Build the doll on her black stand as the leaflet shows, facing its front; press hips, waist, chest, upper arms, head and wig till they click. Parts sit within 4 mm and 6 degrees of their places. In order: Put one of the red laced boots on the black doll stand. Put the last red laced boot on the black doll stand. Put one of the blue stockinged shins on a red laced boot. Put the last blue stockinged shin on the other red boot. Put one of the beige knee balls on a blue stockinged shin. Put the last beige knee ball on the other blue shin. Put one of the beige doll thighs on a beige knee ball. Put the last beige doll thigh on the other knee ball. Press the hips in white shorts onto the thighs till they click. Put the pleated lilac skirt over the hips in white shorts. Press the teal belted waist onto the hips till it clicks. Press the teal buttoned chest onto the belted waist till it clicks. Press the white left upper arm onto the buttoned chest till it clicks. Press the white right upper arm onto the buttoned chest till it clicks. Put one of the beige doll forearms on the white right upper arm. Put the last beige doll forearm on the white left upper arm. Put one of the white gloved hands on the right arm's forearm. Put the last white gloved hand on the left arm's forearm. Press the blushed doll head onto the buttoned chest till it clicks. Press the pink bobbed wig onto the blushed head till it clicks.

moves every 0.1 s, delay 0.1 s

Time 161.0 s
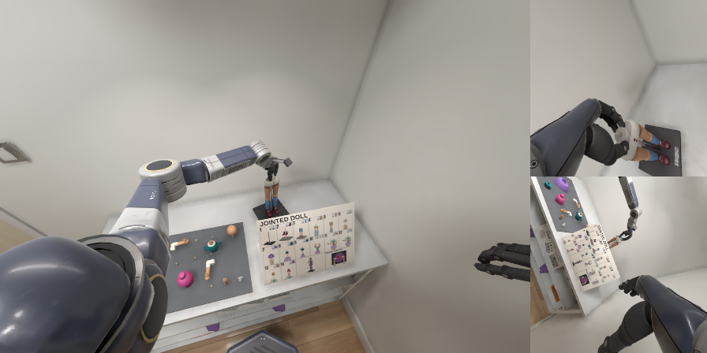C542 R614588270527594521439500579096t515488623i521606624m504606625r487607622l472604602e612596190 L510640402500600500464500407021t515472624i524436625m506436625r490457557l478458551e437577330

hold
hold
L499502499501501500500
L499504499
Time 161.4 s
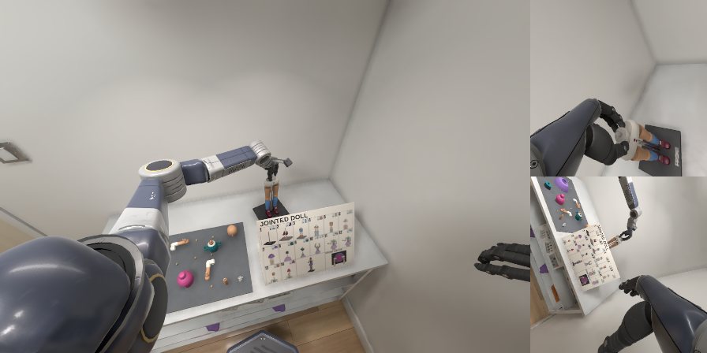C542 R614588270527594521439500579096t515488623i521606624m504606625r487607622l472604602e612596190 L510640402501600501464501407021t515472624i523436625m507436625r489457556l478458551e437578330

L499506498
L499508499
L499508499
L499507499
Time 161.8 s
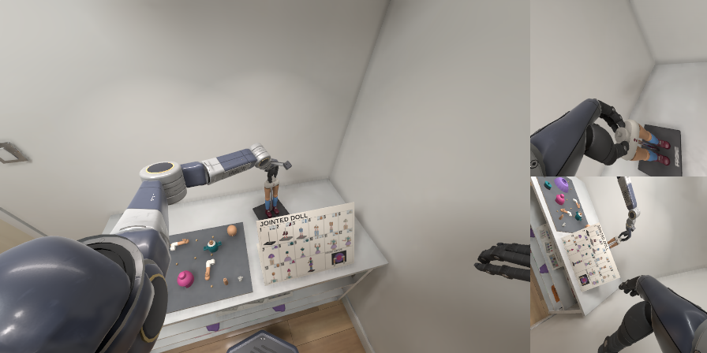C542 R614588270527594521439500579096t515488623i521606624m504606625r487607622l472604602e612596190 L510643402500600501463501407021t515472624i523436625m507436625r489457556l478458551e437580330

L499504499
L498503499
hold
hold
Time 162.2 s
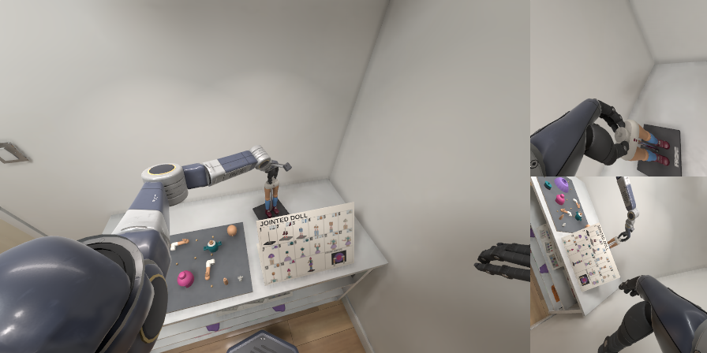C542 R614588270527594521439500579096t515488623i521606624m504606625r487607622l472604602e612596191 L510644402501600501463502407021t515472624i523436625m507436625r489457556l478458551e437580330

L499505499t501481494i499507499m499511496
L499507499t501480493i499508498m499511495
L498509499
L498510499
L498510499t501480494
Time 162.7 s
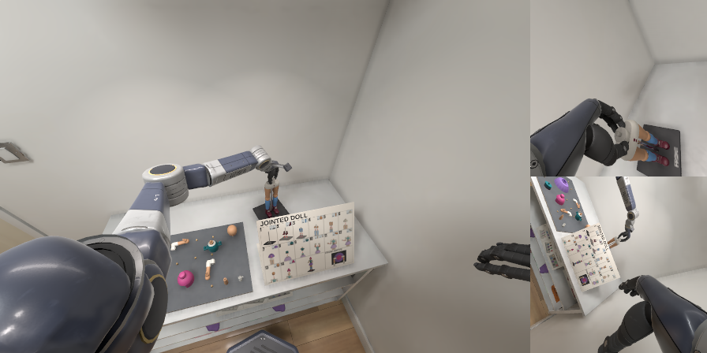C542 R614588270527594521439499579096t515488623i521606624m504606625r487607622l472604602e612596191 L511645402501600502463502407021t514472624i524436625m506436625r489457556l478458551e438581331

L498509499
L498503499t503479494i499509497m500510496
L498497499
L498495499
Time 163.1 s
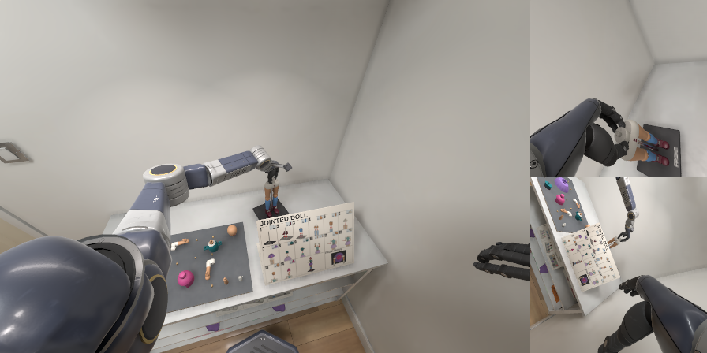C542 R614588271527594521439500579096t515488623i521606624m504606625r487607622l472604602e613596191 L510644402500600501463501407020t515472624i524436625m506436625r489457556l478458551e438580330

hold
hold
hold
Lt501485496i498507498m500508497
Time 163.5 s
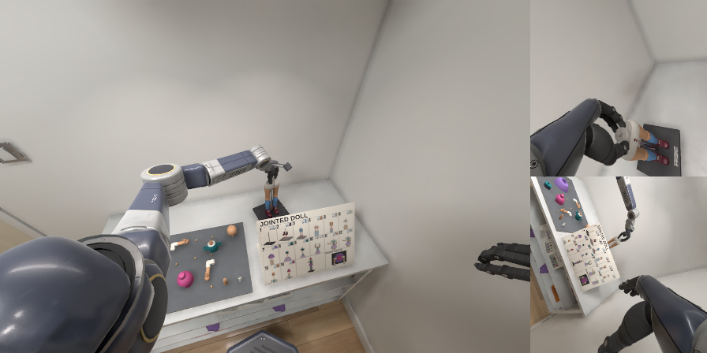C542 R614588270527594521439500579096t515488623i521606624m504606625r487607622l472604602e612596190 L510644401500600501463501407020t515472624i524436625m506436625r489457556l478458551e437580329

Lt500495499i499503499m500503499
Lt500501500i500499500m500499500
Lt500502500i500498500m500498500
Lt500503500i500497500m500497500
Lt500504500i500496500m500496500
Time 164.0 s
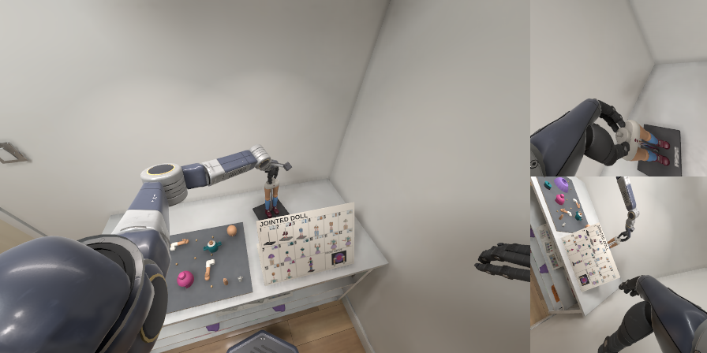C542 R614588270527594521439500579096t515488623i521606624m504606625r487607622l472604602e612596190 L510643402501600502463502407025t515474624i524434625m506434625r489457556l478458551e437580330

Lt500506500i500493500m500493500r500502503l501502504
Lm500494500r501504505l500501503
Lr500501505l501502506
Lm500498500r500500503
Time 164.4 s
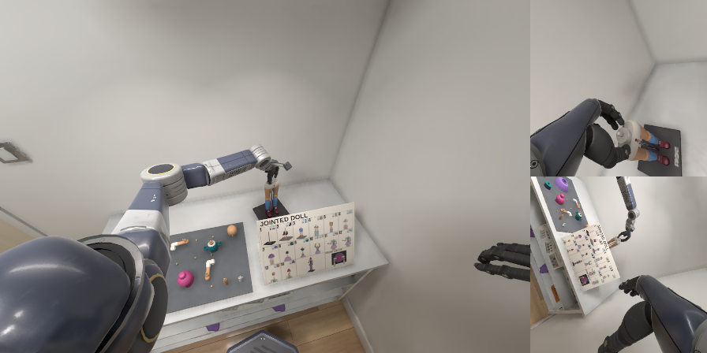C542 R614588270527594521439500579096t515488623i521606624m504606625r487607622l472604602e612596190 L510643402501600501463501407037t515480624i524427625m506427625r490460560l478459554e437580330

L499499498500499500500r500500502l500500503
L496493497500496500500r500500502l500500502e498492501
L493487496500492500500r500500502l500500502
L486486492500487500500r500500502
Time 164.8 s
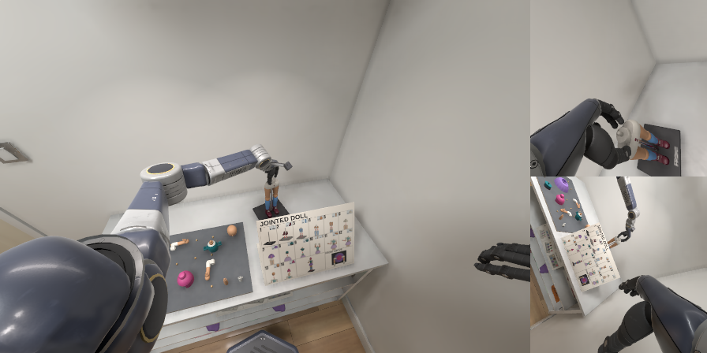C542 R614588270527594521439500579096t515488623i521606624m504606625r487607622l472604602e612596190 L509641401500600501467501405039t515480624i524427625m506426625r490459563l478460558e436577330

L478488487500484500500r500500502
L469492483500483500500r500500502l501500501
L463496480500482500500t500504500i500495500m500496500
L459501477499482500500t500507500i500492500m500493500e472501487
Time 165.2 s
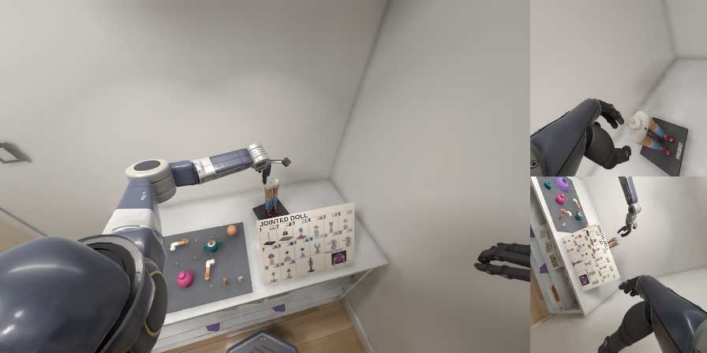C542 R614588270527594521439500579096t515488623i521606624m504606625r487607622l472604602e612596190 L498637395500600502491502400039t515480624i524427625m506426625r490459565l479460559e426576327

L456505475499483500500m500493500e473501486
L455507475499483500500r500501501e472504483
L455509475499483500500e472507480
L455511474499483500500t500501500e474507479
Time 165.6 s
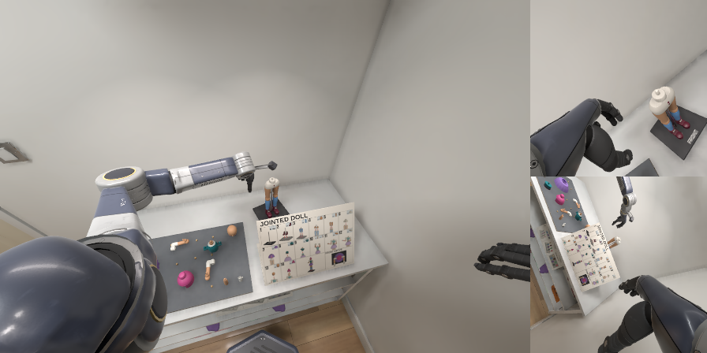C542 R614588270527594521439500579096t515488623i521606624m504606625r487607622l472604602e613596190 L479639385501600501518501402053t515487624i524419625m506419625r490460566l479460560e413578319

L455511474499484501500e475508477
L455512474499485501500e476509475
L455513475500485500500e477507474
L456513475500485500500e479506473
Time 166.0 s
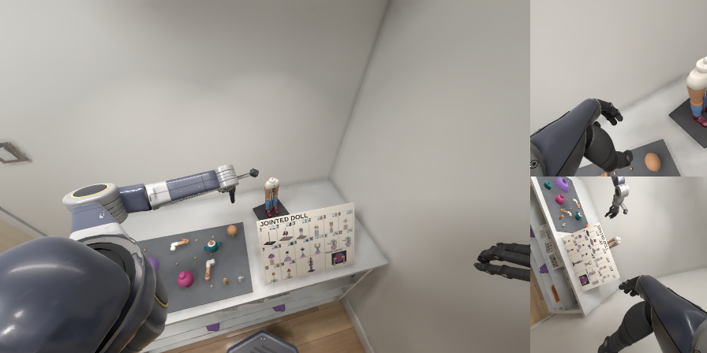C542 R614588270527594521439500579096t515488623i521606624m504606625r487607622l472604602e613596191 L459644374500600501542501409054t515488624i524419625m506418625r490460566l479460560e401582308

L456513475499485500500e481507472
L456514476499485500500e483507471
L456515475499485500500e484506470
L456515475500485501500e486505470
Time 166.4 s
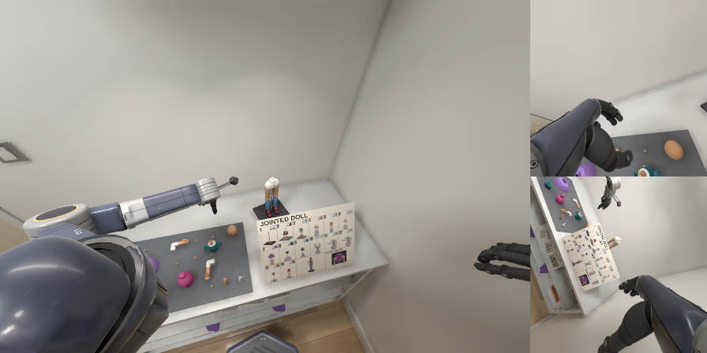C542 R614588270527594521439500579096t515488623i521606624m504606625r487607622l472604602e613596191 L440651364500600501562500421054t515488624i524419625m506418625r490460566l479460560e393585294

L457516475500485501500e488506470
L457516476500485500500e489505469
L457516476500486500500e491504469
L457517476499485500500e493504470
